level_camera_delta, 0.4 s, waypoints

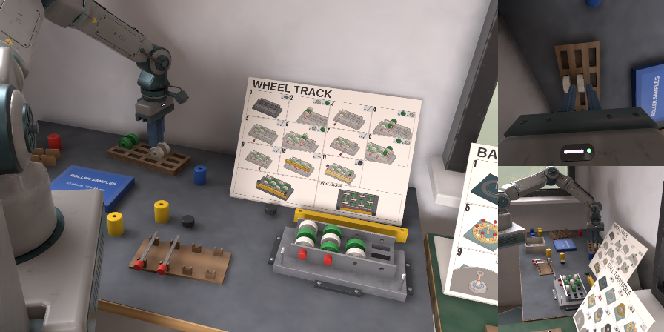R -211 579 1125, 1 100 0, -41 0 -91, 20. Base. Camera 648, 3 50 87, 100 -7 0

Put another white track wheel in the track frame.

R500517501500500500500 B500500500
